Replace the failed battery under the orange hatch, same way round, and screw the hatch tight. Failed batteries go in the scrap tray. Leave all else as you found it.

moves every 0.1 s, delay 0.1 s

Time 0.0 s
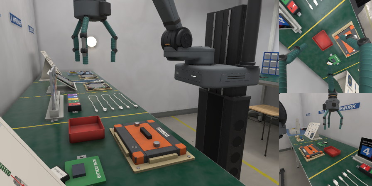C513 R460512414499600500589501546128e510429445

hold
B500502499
B500507495
B500515490
B499523486
B498531482
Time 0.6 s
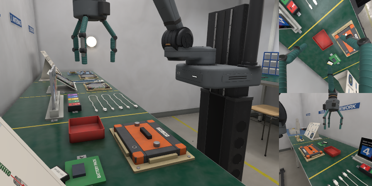C513 R460512412499600500590501544128e511429442

B498538477
B498543473
B496549469
B494554466
B492559463
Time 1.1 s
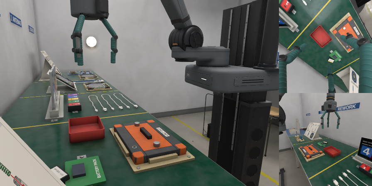C513 R462512403499600500594501534128e515429427

B490563461
B488565460
B485567458
B483567457
B480567456
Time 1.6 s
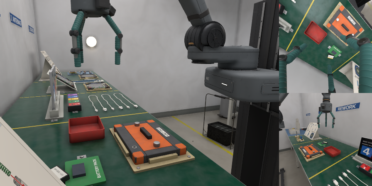C513 R467512390499600500598501519128e524429406

B478566456
B477564457
B476560459
B475557460
B474553462
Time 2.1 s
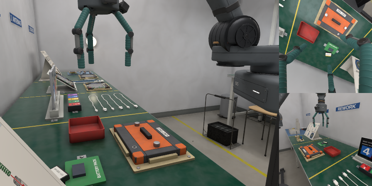C513 R475512379499600501600501502128e534429386

B475548464
B476543467
B478537471
B480532475
B483526479
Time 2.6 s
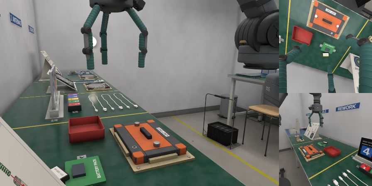C513 R484512372499600501600501490128e543429372

B486521483
B490515488
B494509493
hold
hold
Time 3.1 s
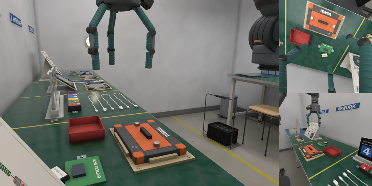C513 R487512370499600501599501486128e546429367

hold
hold
hold
hold
hold
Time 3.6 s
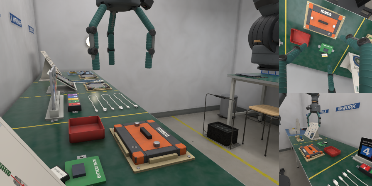C513 R487512370499600501599501486128e546429368

R502503500500511500460
R504506500500523500460
R506509500500535501460
R509512501499545501460
R510513501499550500460
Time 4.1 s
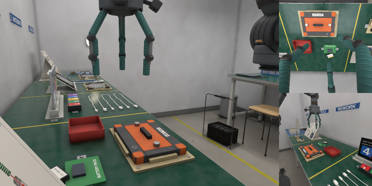C513 R490516371499600501580501440108e548428366

R510514501499553500460
R509514501500554500460
R510514500500554501460
R510514500500553501460
R510514501500554500460
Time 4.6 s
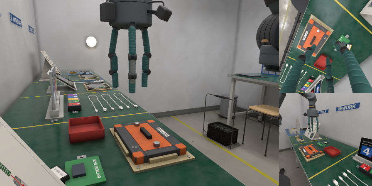C513 R495524371499600500491500400062e550428363

R510513501500554500500
R510514501500554500500
R510514500500554501500
R510514500500554501500
R510514501500554500500
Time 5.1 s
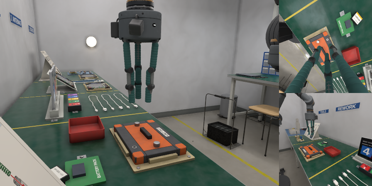C513 R501532371499600500410500457032e551428360

R510514501499554500500
R510514501500554500500
R510513501500555500500
R510514500500555500500e502505493
R510514500500554500500
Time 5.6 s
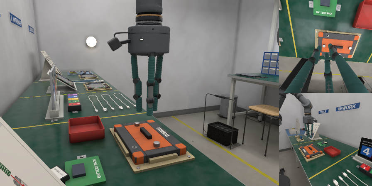C513 R506540372500600499416500555032e551430357

R510514500501554500500
R509515501501553500500
R508518501500548500500
R507521501500541500500
R505522500500524500500
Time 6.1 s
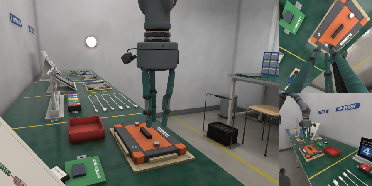C513 R511549372500600500494500600032e550434357

R502520500500509500500
R500512500
hold
hold
hold
